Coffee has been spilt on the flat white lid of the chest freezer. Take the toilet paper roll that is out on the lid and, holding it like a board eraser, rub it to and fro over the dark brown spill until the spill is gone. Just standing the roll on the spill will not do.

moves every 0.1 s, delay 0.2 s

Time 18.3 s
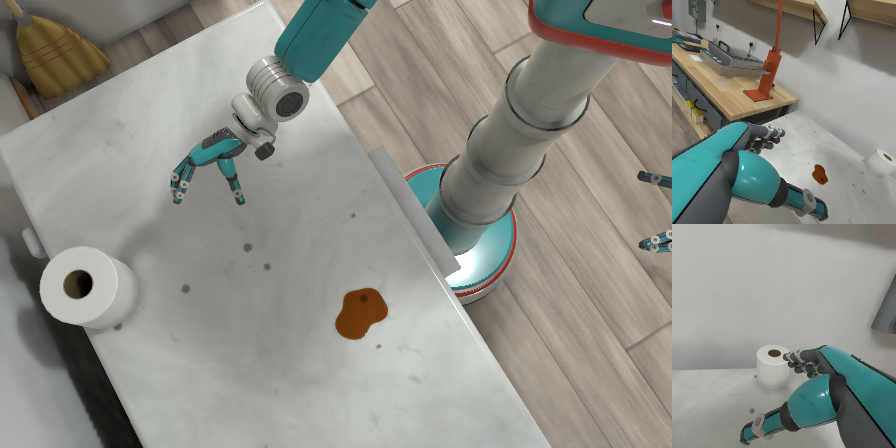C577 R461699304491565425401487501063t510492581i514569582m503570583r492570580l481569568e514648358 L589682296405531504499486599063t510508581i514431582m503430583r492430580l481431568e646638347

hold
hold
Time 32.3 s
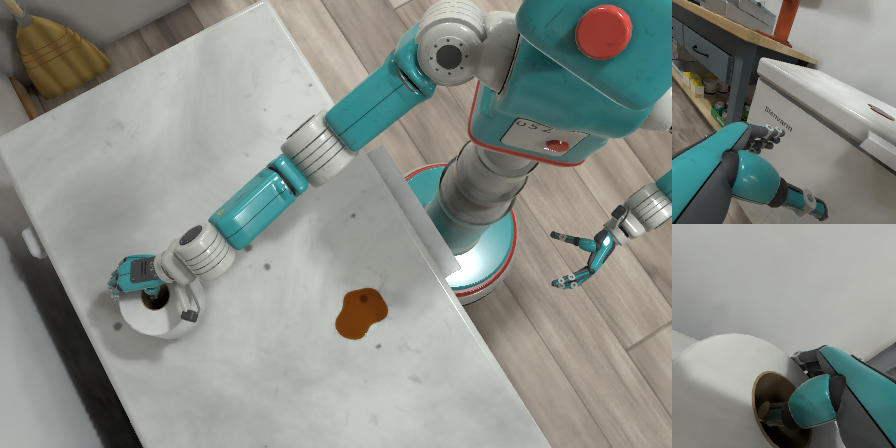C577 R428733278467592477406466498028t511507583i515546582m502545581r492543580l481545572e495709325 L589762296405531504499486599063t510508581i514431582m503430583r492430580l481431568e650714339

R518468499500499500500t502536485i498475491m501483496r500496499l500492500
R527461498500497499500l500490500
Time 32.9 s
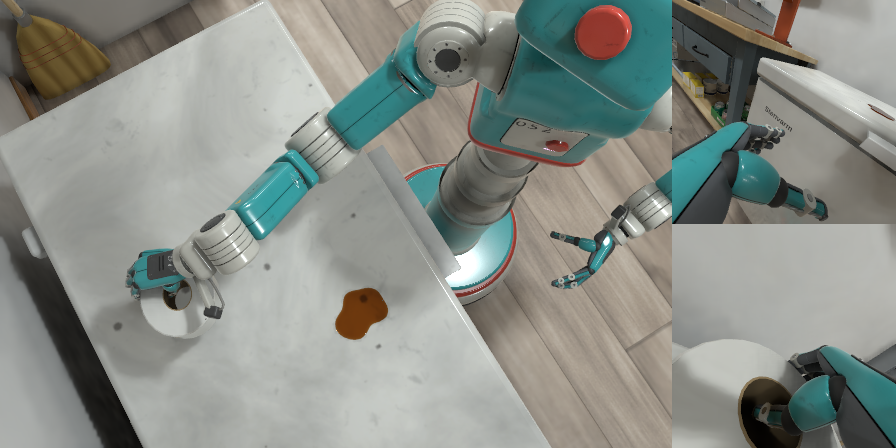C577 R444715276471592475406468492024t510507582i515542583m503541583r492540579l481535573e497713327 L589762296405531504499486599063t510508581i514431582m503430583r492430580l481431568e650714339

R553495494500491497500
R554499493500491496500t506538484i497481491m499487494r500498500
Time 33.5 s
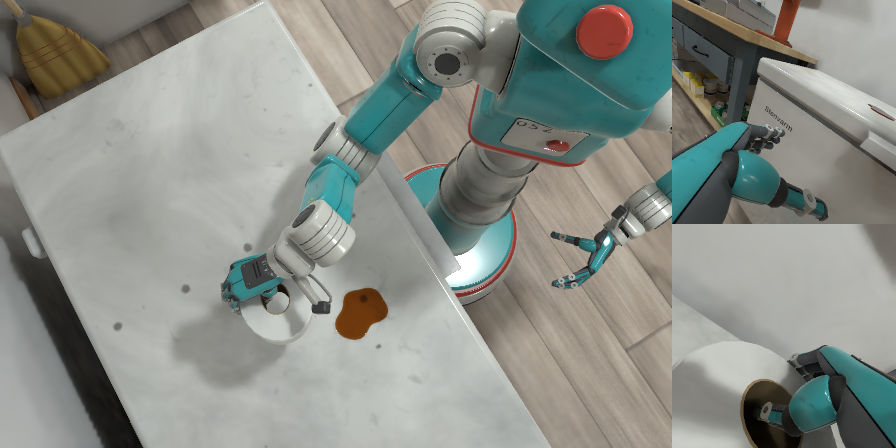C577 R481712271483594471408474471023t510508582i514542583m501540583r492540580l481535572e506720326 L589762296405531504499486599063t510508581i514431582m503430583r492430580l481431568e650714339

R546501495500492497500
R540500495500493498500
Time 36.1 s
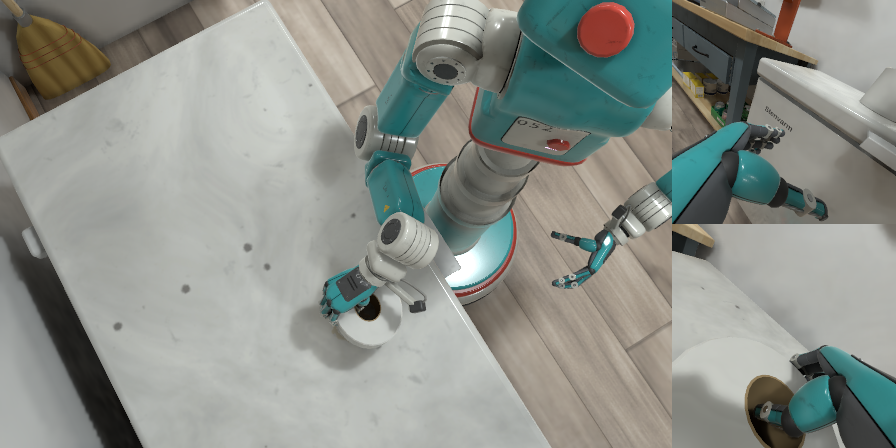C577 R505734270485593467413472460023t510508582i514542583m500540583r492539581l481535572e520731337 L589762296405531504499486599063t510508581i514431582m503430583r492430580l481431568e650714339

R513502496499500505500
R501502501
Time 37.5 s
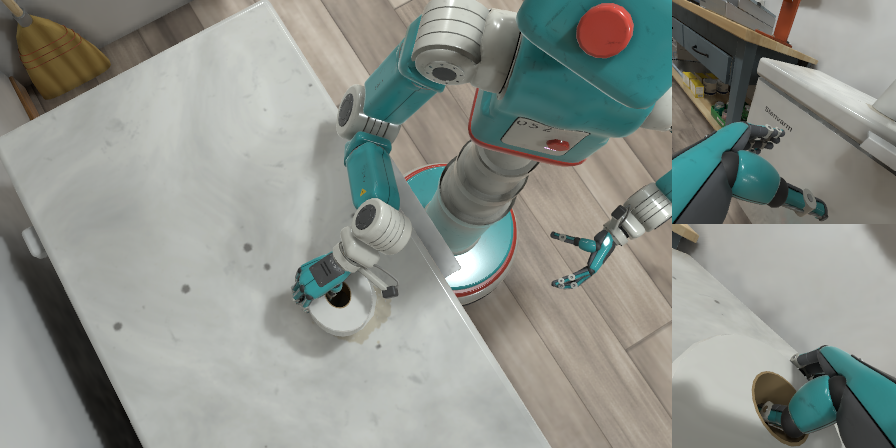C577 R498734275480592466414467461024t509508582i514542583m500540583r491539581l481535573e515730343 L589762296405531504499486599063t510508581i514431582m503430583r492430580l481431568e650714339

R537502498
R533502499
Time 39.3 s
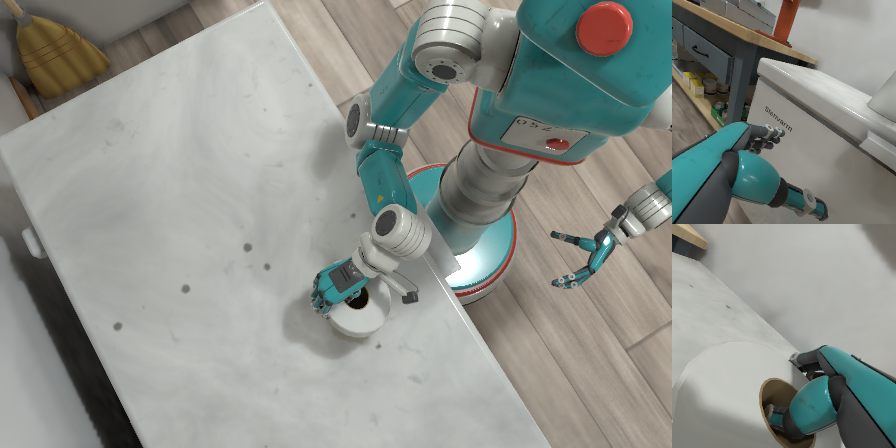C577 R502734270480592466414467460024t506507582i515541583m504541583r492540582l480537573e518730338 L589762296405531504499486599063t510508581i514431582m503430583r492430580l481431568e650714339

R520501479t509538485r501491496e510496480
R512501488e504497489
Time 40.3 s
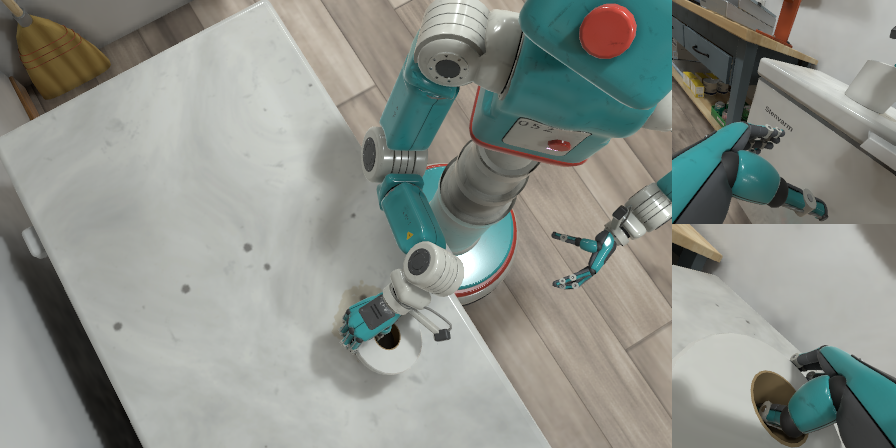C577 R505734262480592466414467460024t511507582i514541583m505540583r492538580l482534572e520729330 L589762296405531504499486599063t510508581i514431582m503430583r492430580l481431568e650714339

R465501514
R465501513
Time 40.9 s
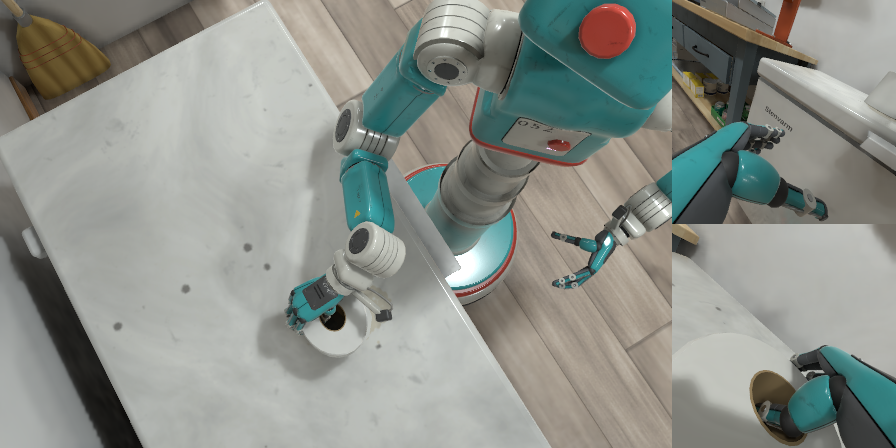C577 R487734269480592466414467461024t511507582i514541583m503540583r492538580l482534572e510727338 L589762296405531504499486599063t510508581i514431582m503430583r492430580l481431568e650714339

R472478512499507501500
R465480516499510501500
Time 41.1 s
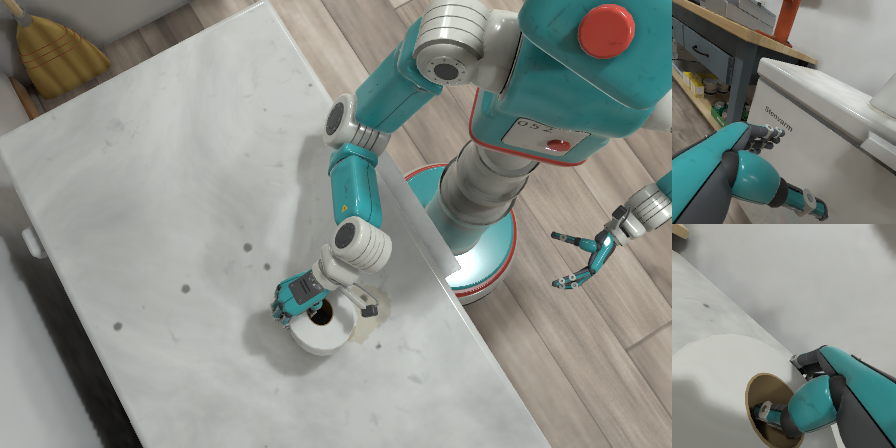C577 R483731270479592466413466463023t511507582i514540583m501539582r492537580l482533571e507725339 L589762296405531504499486599063t510508581i514431582m503430583r492430580l481431568e650714339

R461489518499511500500
R459498519500512500500
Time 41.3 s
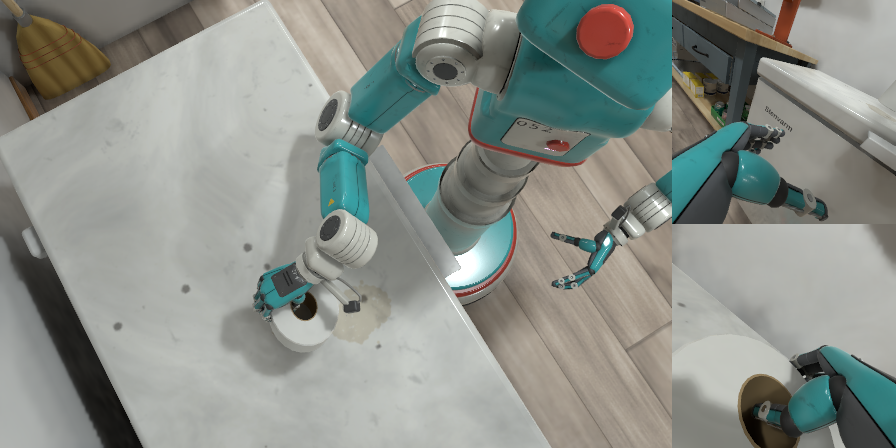C577 R473726274475591468411466472023t511507582i514540583m501539582r492537580l482533571e504723339 L589762296405531504499486599063t510508581i514431582m503430583r492430580l481431568e650714339

R460502518500511500500
R463503516500510500500
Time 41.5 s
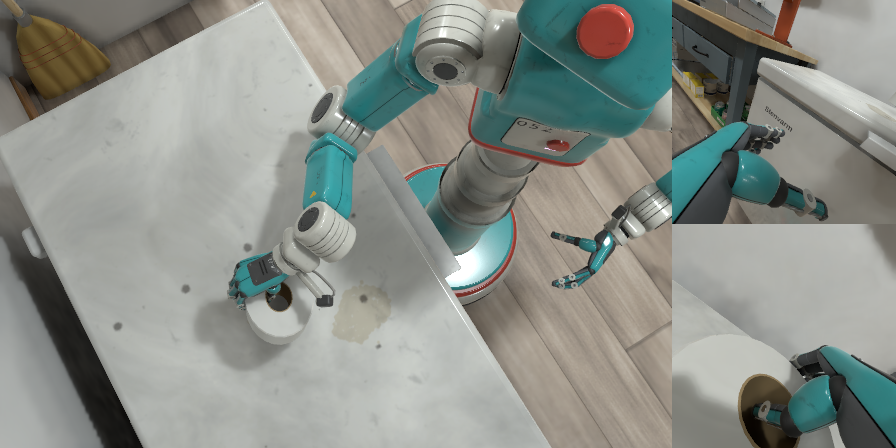C577 R464726278472591470408466479023t511507582i514540583m501539582r492537580l482533571e502722340 L589762296405531504499486599063t510508581i514431582m503430583r492430580l481431568e650714339

R469504514500509500500
R476502511500507500500t501538485
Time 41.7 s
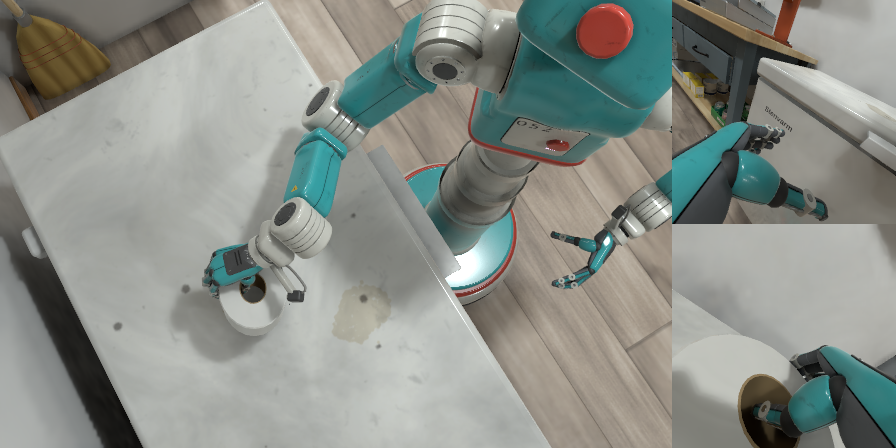C577 R456727281471592472407466486023t511507582i514540583m501539582r492537580l482533571e501721341 L589762296405531504499486599063t510508581i514431582m503430583r492430580l481431568e650714339

R487501507500504500500
hold
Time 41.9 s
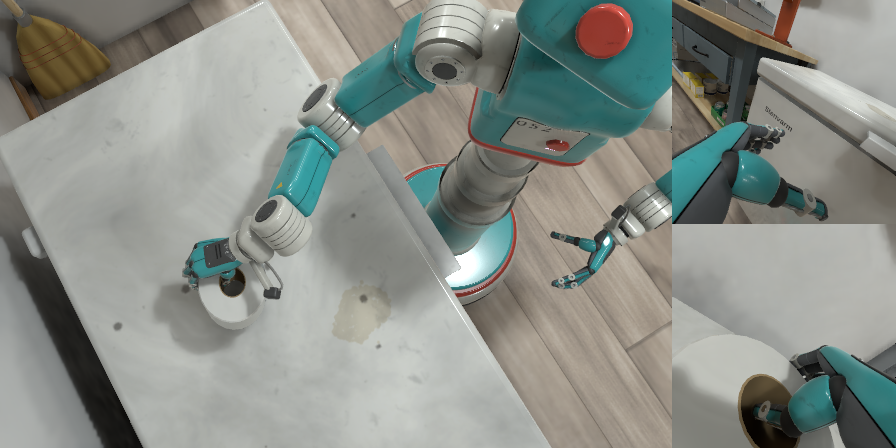C577 R452728283470592474406466490023t511507582i514540583m501539582r492537580l482533571e500720341 L589762296405531504499486599063t510508581i514431582m503430583r492430580l481431568e650714339

hold
hold
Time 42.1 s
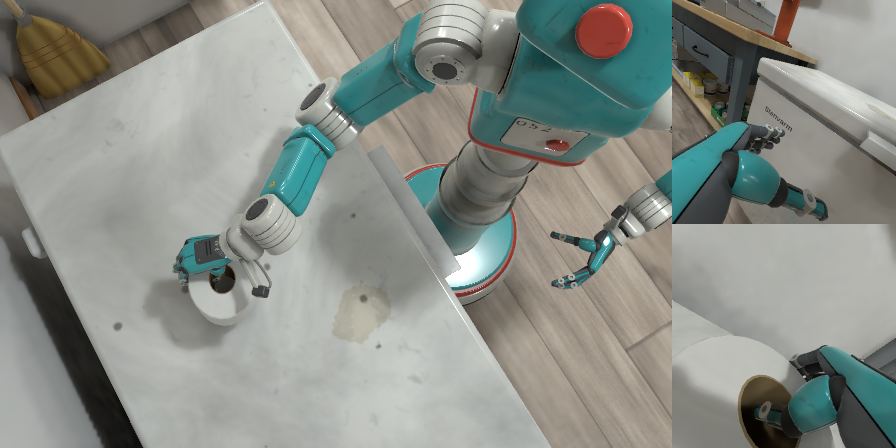C577 R451728283469592474406466490023t511507582i514540583m501539582r492537580l482533571e499720341 L589762296405531504499486599063t510508581i514431582m503430583r492430580l481431568e650714339

hold
hold
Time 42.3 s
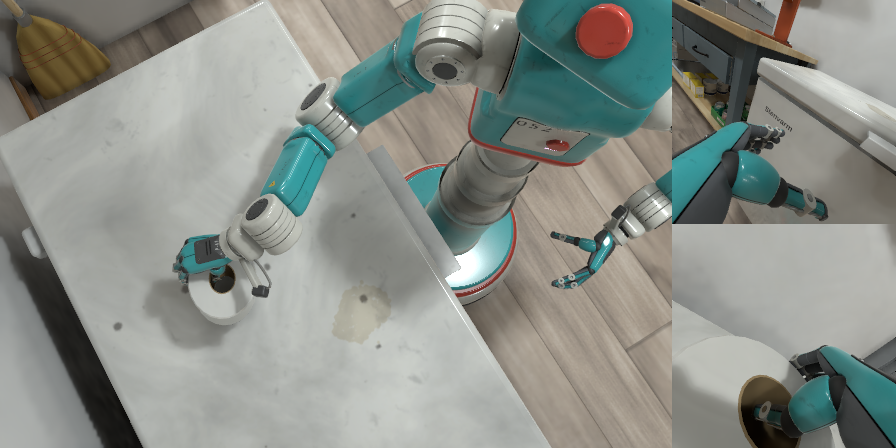C577 R451728283469592474407466490023t511507582i514540583m501539582r492537580l482533571e499720341 L589762296405531504499486599063t510508581i514431582m503430583r492430580l481431568e650714339

R502498500
hold
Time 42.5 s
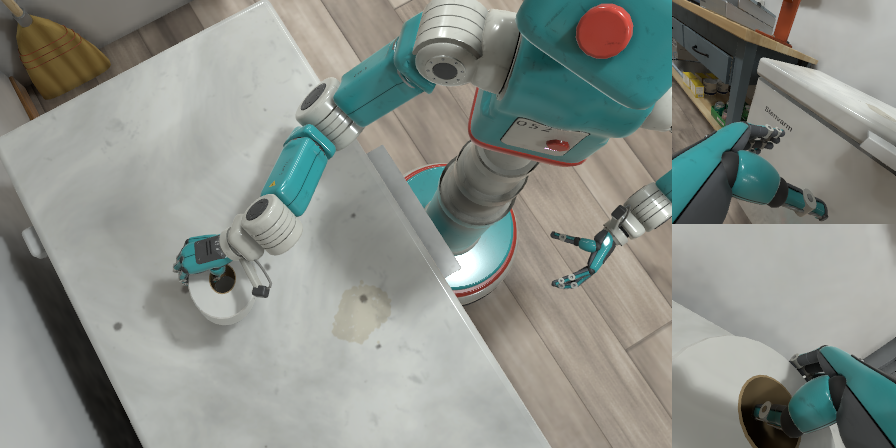C577 R451728283469592474407466490023t511507582i514540583m501539582r492537580l482533571e499720341 L589762296405531504499486599063t510508581i514431582m503430583r492430580l481431568e650714339

hold
Rt500538486i499480490
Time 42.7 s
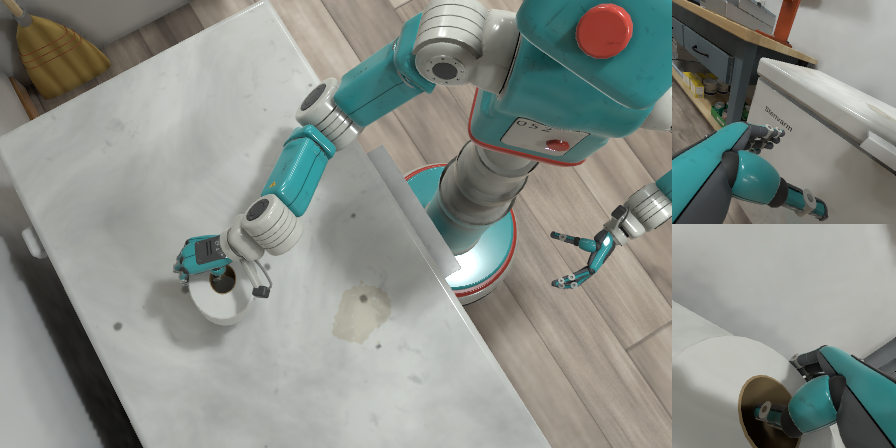C577 R452728283469592474407466490023t511507582i514540583m501539582r492537580l482533571e499720341 L589762296405531504499486599063t510508581i514431582m503430583r492430580l481431568e650714339

hold
R501500501
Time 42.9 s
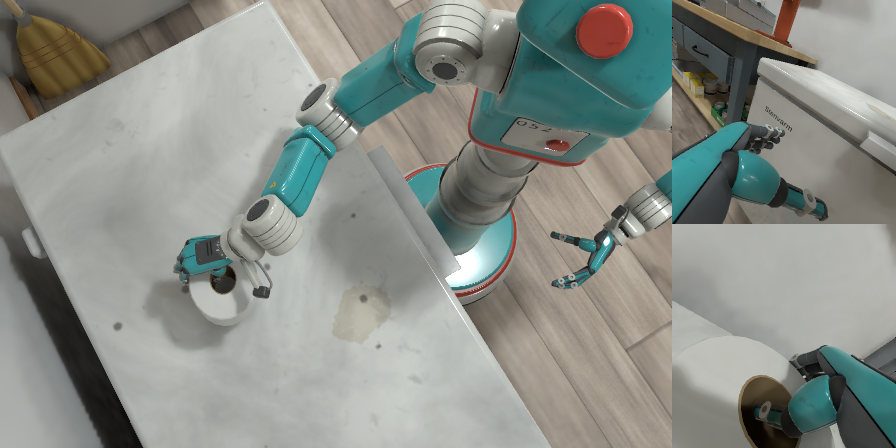C577 R452728283469592474407466490023t510507582i514540583m501539582r492537580l482533571e499720341 L589762296405531504499486599063t510508581i514431582m503430583r492430580l481431568e650714339

R501506501t503539485e499500502
R501513501
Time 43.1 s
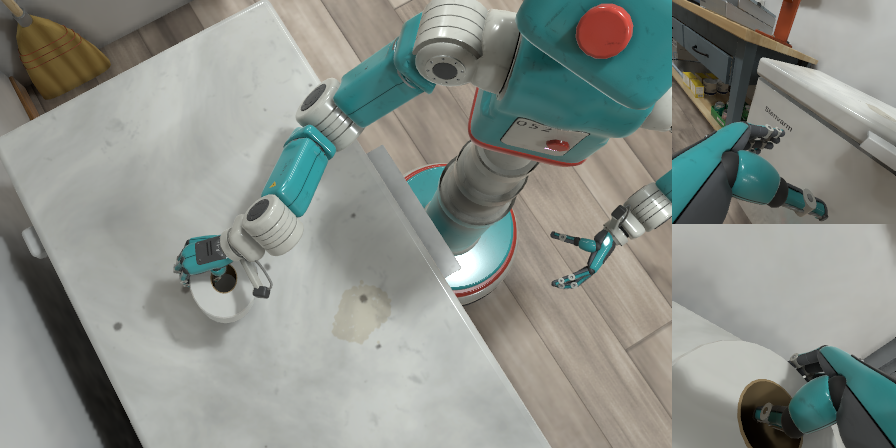C577 R452728283469591474407466490023t508506582i514539582m501539582r492537580l482533571e499720341 L589762296405531504499486599063t510508581i514431582m503430583r492430580l481431568e650714339

R501514501
R501511501
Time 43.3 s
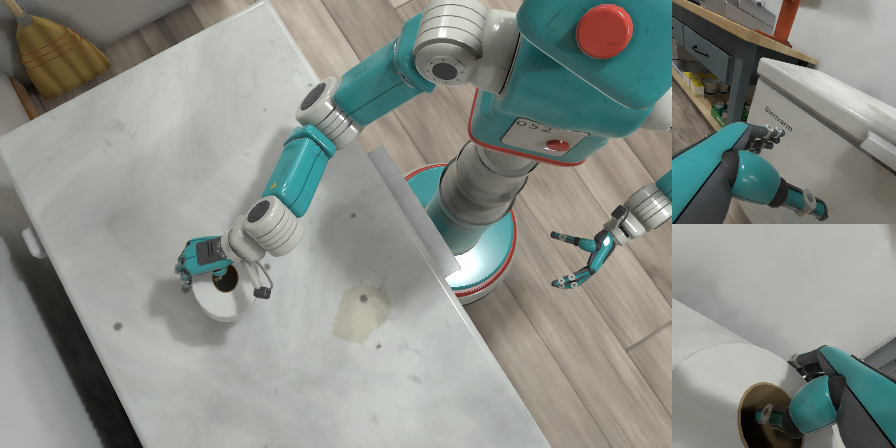C577 R452732283469592474406466490023t508506582i515539582m501539582r492537580l482534571e500720342 L589762296405531504499486599063t510508581i514431582m503430583r492430580l481431568e650714339

R501507501
hold
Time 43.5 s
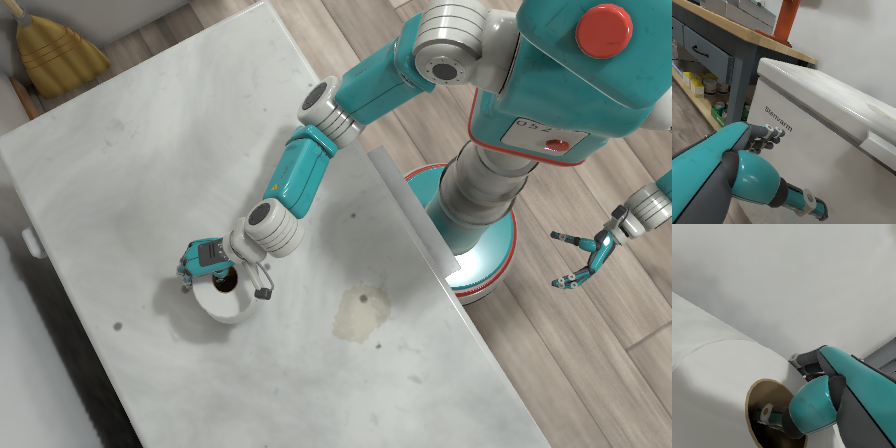C577 R452733283470592474406466490024t509506582i515540583m501539582r492538580l482534571e500721342 L589762296405531504499486599063t510508581i514431582m503430583r492430580l481431568e650714339

hold
hold
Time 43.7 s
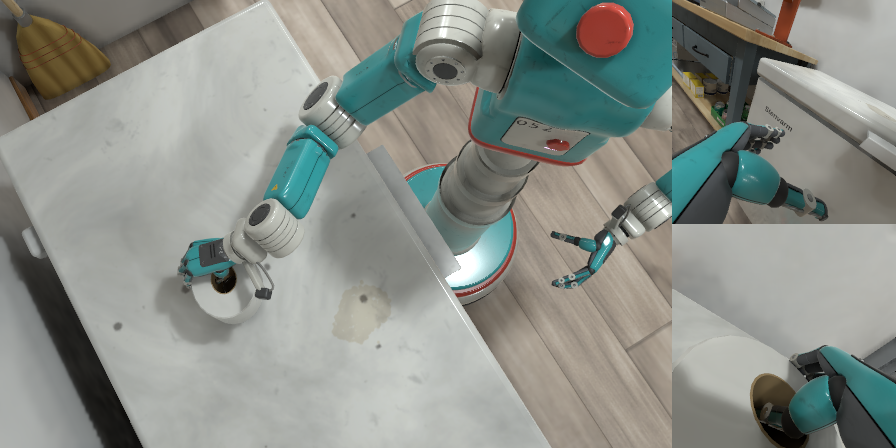C577 R452734283470592474406467490024t509506582i515541583m501539582r492538580l482534571e500721342 L589762296405531504499486599063t510508581i514431582m503430583r492430580l481431568e650714339

Rt501522496i499489495m501492496r501497499
Rt501500500i500499500m500499500r500499500
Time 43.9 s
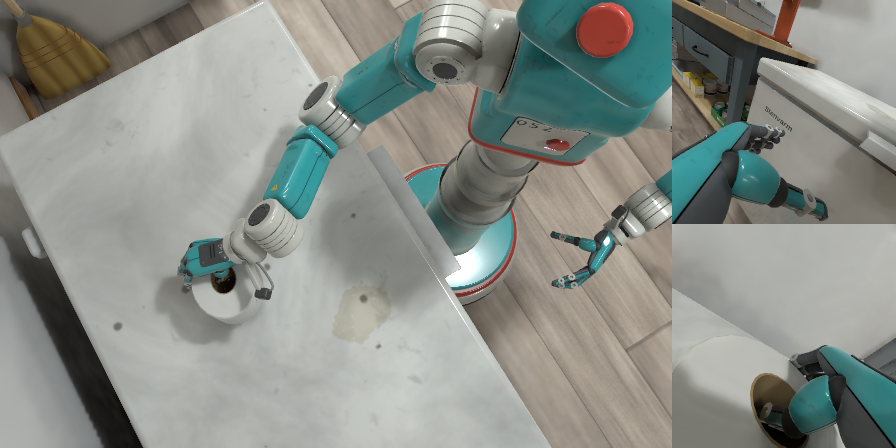C577 R452734283470592474406467490024t509506582i515541583m501539582r492538580l482534571e500721342 L589762296405531504499486599063t510508581i514431582m503430583r492430580l481431568e650714339

Rt500498500i500502500m500502500r500502500l500502500
Rt500496499i500504500m500504500r500504500l500503500
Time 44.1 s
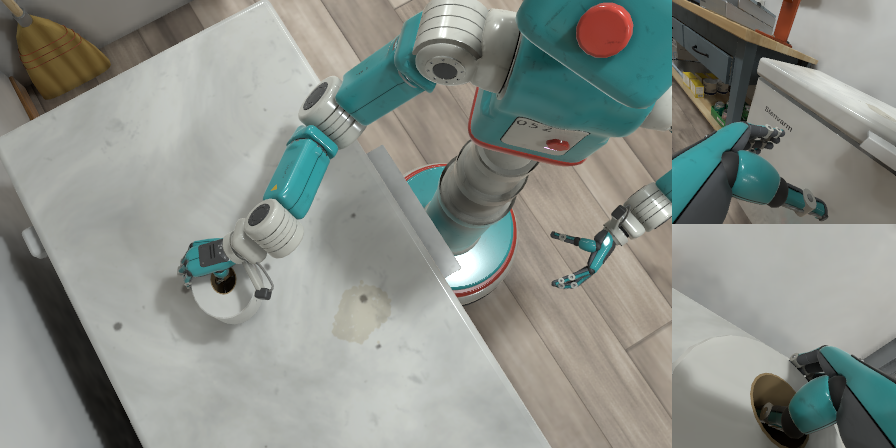C577 R452734283470592474406467490027t510504582i515542583m501540583r492538581l482534571e500721342 L589762296405531504499486599063t510508581i514431582m503430583r492430580l481431568e650714339

Rt500495499i500512499m500512499r500516500l499512501
Rt500491499i500519499m501518500r500519500l499523501
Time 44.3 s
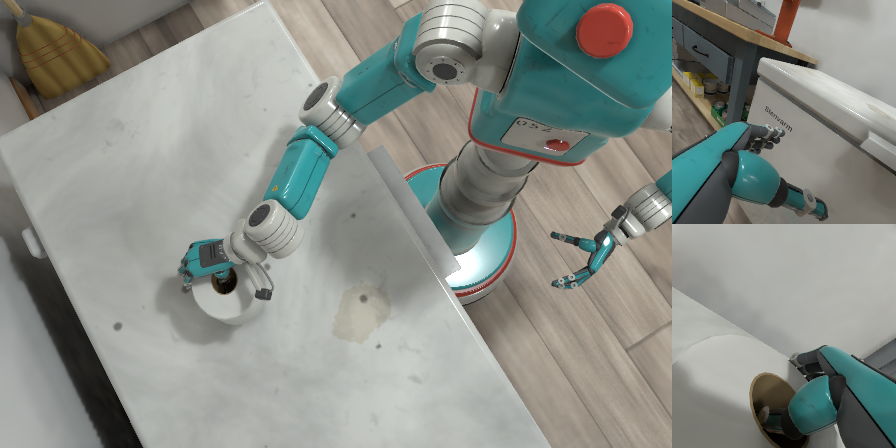C577 R452734283470592474406466490031t509502582i515544583m501543583r492541581l482536571e500721342 L589762296405531504499486599063t510508581i514431582m503430583r492430580l481431568e650714339

Rt500496500i499514500l499522500
Rt500501501r500509499
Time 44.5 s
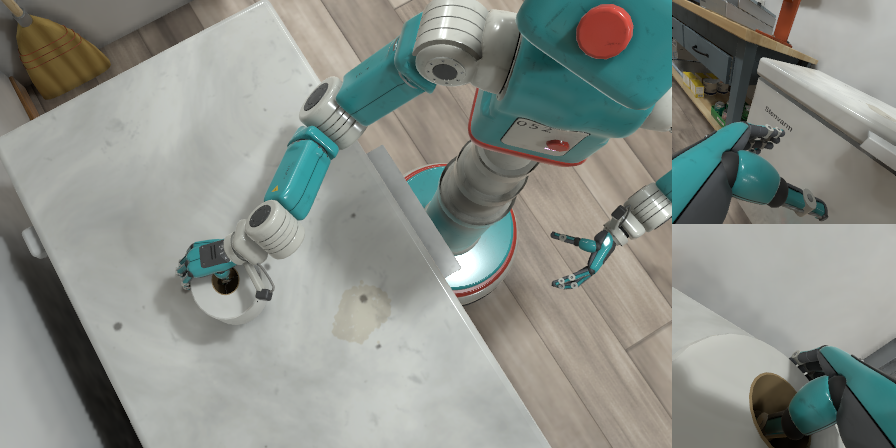C577 R452734283470592474406466490043t509499581i515553583m501551582r491551581l480546573e500721342 L589762296405531504499486599063t510508581i514431582m503430583r492430580l481431568e650714339

Rt500505501m501503500l502504499
Rl502502500
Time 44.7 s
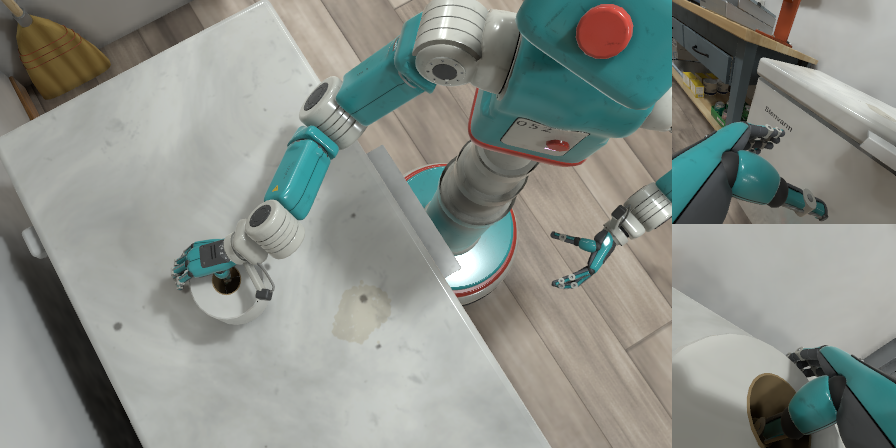C577 R452734283469592474406466490053t509497581i514560583m502559583r492558581l480559572e500721342 L589762296405531504499486599063t510508581i514431582m503430583r492430580l481431568e650714339

R501493502t501493499i500509499m501510500r500508500l501509496
R501482503m500510500
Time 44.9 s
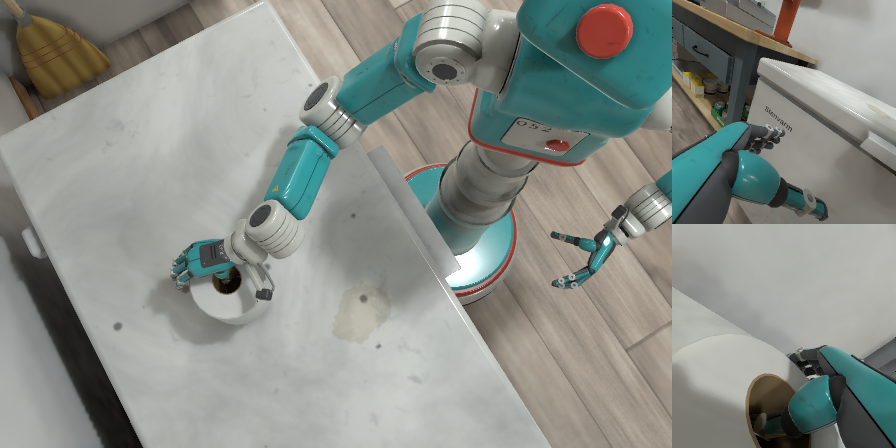C577 R452734283469592474406466490050t509500582i514560583m502560583r491560580l482560572e500721342 L589762296405531504499486599063t510508581i514431582m503430583r492430580l481431568e650714339

R502470504r500507500
R503462506r500505500
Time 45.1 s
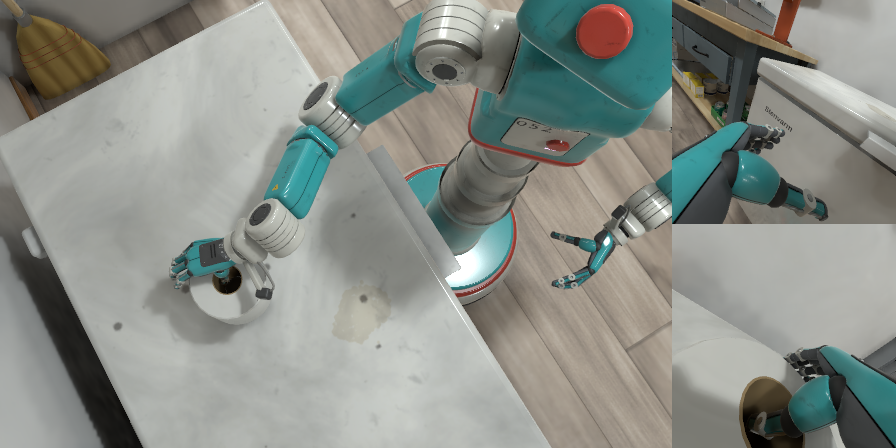C577 R452731283469592474406466490062t510495581i514567582m503567583r491566581l482566569e500720342 L589762296405531504499486599063t510508581i514431582m503430583r492430580l481431568e650714339

R506459509i500501500
R512462513
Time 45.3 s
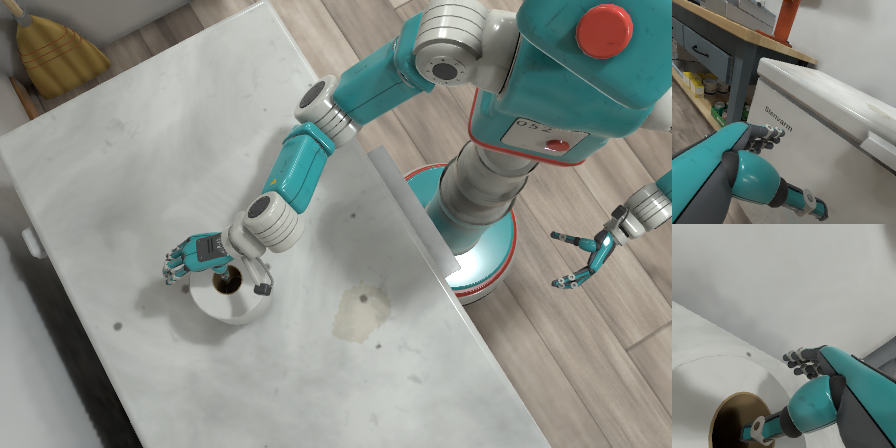C577 R453721285469592474406466490063t510492581i514569582m502570583r491570580l482568568e498719342 L589762296405531504499486599063t510508581i514431582m503430583r492430580l481431568e650714339

R517469515
R519477515e495496505
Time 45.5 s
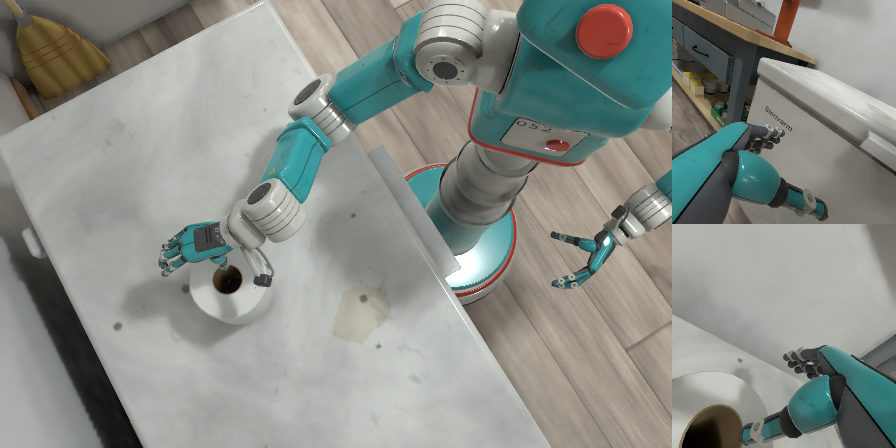C577 R455715287469592474406466490063t510492581i514570582m502570583r491571580l482568568e496717342 L589762296405531504499486599063t510508581i514431582m503430583r492430580l481431568e650714339

R515485512
R507493506
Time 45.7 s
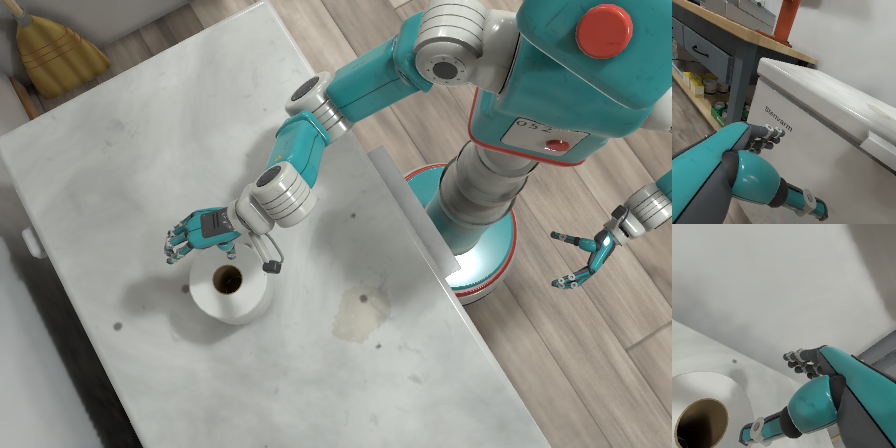C577 R459710290469591474407466490063t510492581i514570582m502570583r491571581l482568568e495716343 L589762296405531504499486599063t510508581i514431582m503430583r492430580l481431568e650714339

R502498502
hold
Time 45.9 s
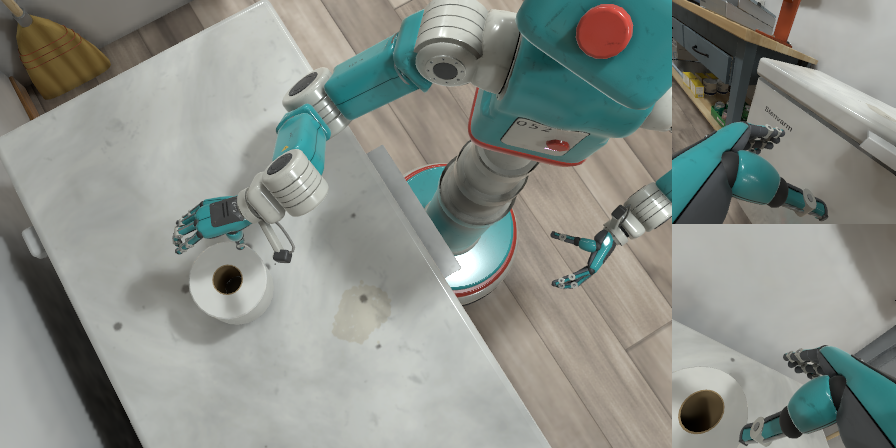C577 R460708291469592474406466490063t510492581i514570582m502570583r491571581l482568568e495716343 L589762296405531504499486599063t510508581i514431582m503430583r492430580l481431568e650714339

hold
hold
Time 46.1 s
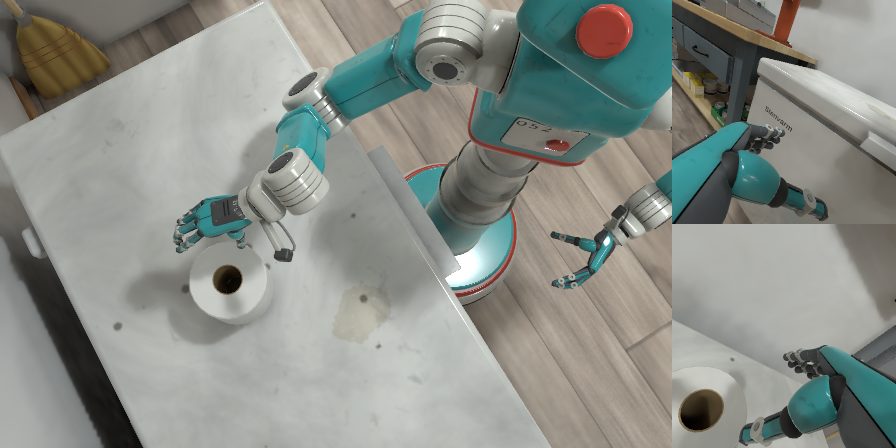C577 R460708291469592474406466490063t510492581i514570582m502570583r491571581l482568568e495716343 L589762296405531504499486599063t510508581i514431582m503430583r492430580l481431568e650714339

hold
hold
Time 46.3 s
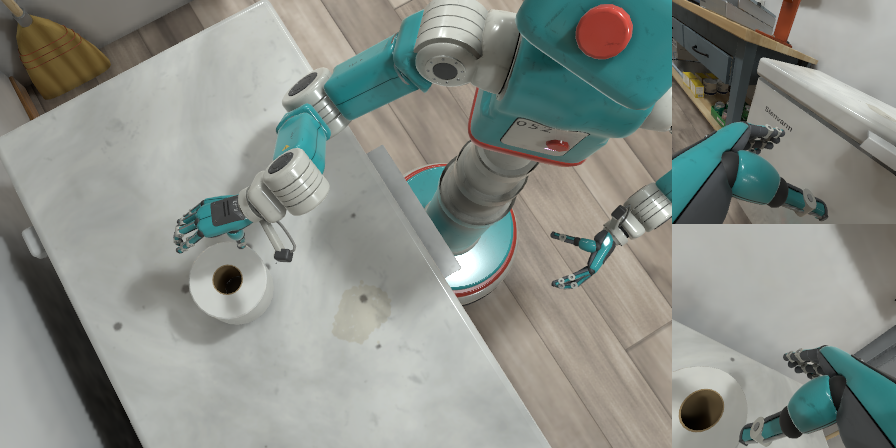C577 R460708291469592474406466490063t510492581i514570582m502570583r491571581l482568568e495716343 L589762296405531504499486599063t510508581i514431582m503430583r492430580l481431568e650714339

hold
hold
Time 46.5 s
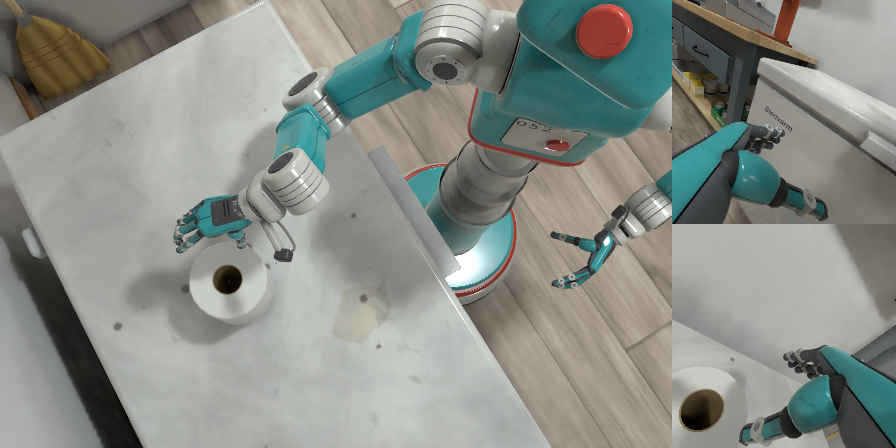C577 R460708291469592474406466490063t510492581i514570582m502570583r491571581l482568568e495716343 L589762296405531504499486599063t510508581i514431582m503430583r492430580l481431568e650714339

hold
hold
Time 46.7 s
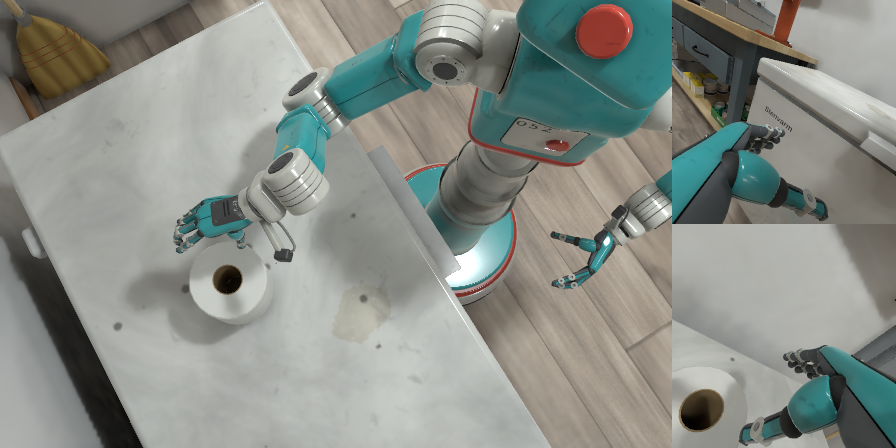C577 R460708291469592474406466490063t510492581i514570582m502570583r491571581l482568568e495716343 L589762296405531504499486599063t510508581i514431582m503430583r492430580l481431568e650714339

hold
hold
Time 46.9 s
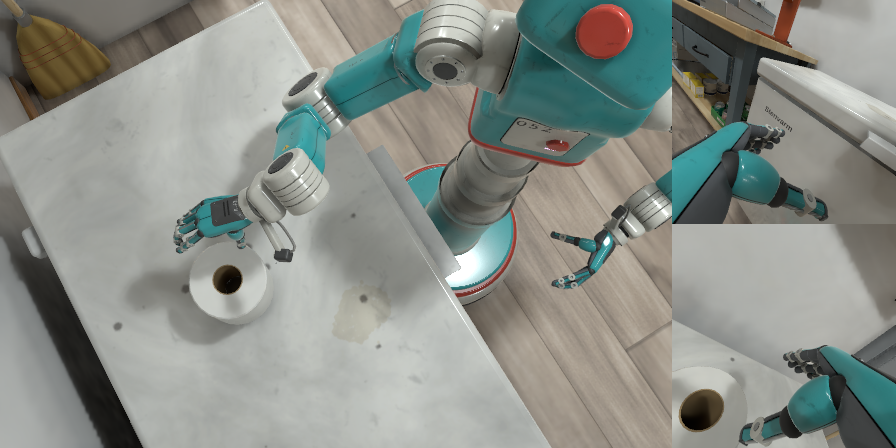C577 R460708291469592474406466490063t510492581i514570582m502570583r491571581l482568568e495716343 L589762296405531504499486599063t510508581i514431582m503430583r492430580l481431568e650714339

hold
hold
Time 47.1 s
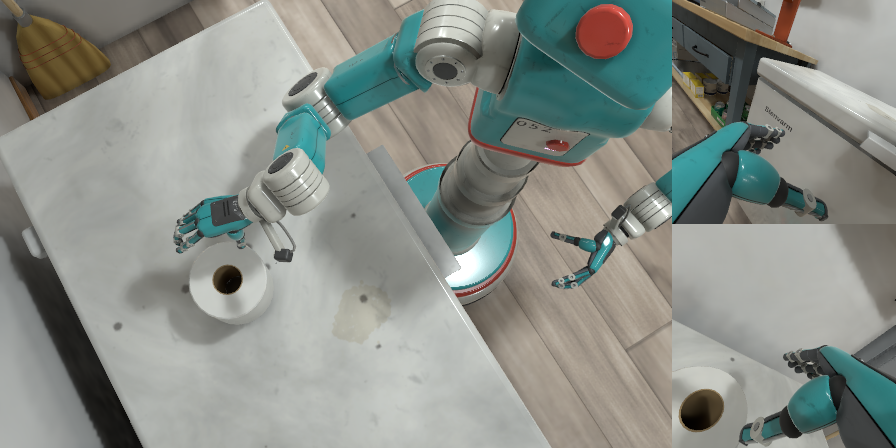C577 R460708291469592474406466490063t510492581i514570582m502570583r491571581l482568568e495716343 L589762296405531504499486599063t510508581i514431582m503430583r492430580l481431568e650714339

hold
hold
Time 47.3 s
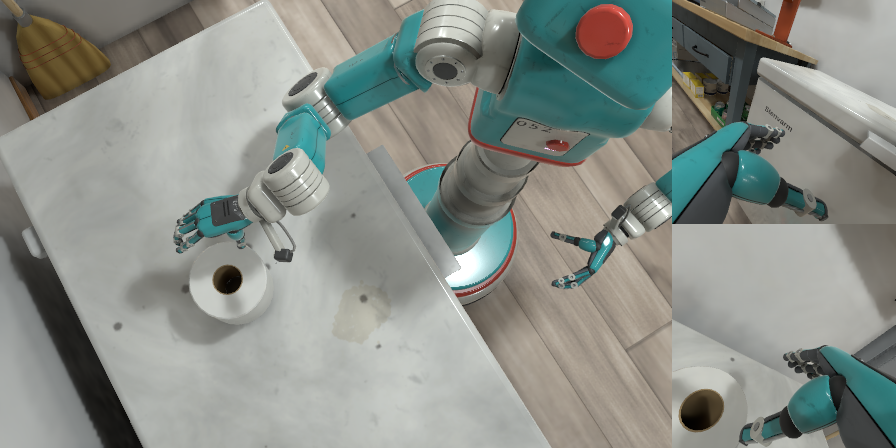C577 R460708291469592474406466490063t510492581i514570582m502570583r491571581l482568568e495716343 L589762296405531504499486599063t510508581i514431582m503430583r492430580l481431568e650714339

done
